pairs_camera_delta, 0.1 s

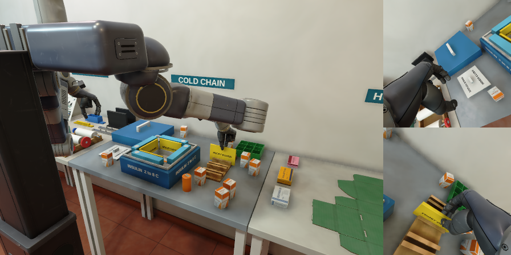R 157 95 1104, 0 93 36, 47 -32 82, 3, tips 15 37 124, 23 55 126, 6 55 125, -10 40 60, -21 40 54. L -494 -65 1099, 1 93 36, -47 32 -82, 48, tips 15 -15 124, 23 -78 125, 6 -78 125, -10 -40 66, -21 -39 60. Base. Camera 589, 0 -93 -36

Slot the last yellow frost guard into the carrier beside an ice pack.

R: position x=+0 y=-8 z=-3 grip=-3 thumb thumb_x=+2 thumb_y=+17 thumb_z=-7 index index_x=-1 index_y=-10 index_z=-5 middle middle_x=-1 middle_y=-8 middle_z=-3 ring ring_x=+0 ring_y=+1 ring_z=-3 little little_x=+0 little_y=+1 little_z=-2 | L: position x=+0 y=+0 z=+0 grip=+1 thumb thumb_x=+0 thumb_y=+1 thumb_z=+0 index index_x=+0 index_y=+0 index_z=+0 middle middle_x=+1 middle_y=+0 middle_z=+0 ring ring_x=+0 ring_y=+0 ring_z=+0 little little_x=+1 little_y=+0 little_z=+0 | base forward=+0 left=+0 turn_left=+0.0
